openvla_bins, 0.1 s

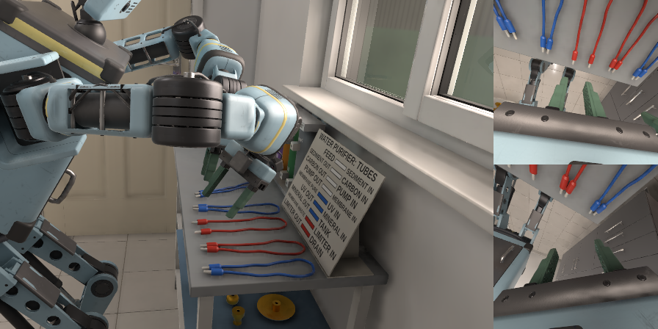R -56 78 844, -60 80 7, 71 57 -42, 64. L -98 22 1000, -27 92 28, 27 35 -90, 28. Base. Camera 524, 8 -93 -35

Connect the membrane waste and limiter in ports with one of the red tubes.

128 128 128 128 128 128 148 127 141 135 125 124 138 65 128 128 128
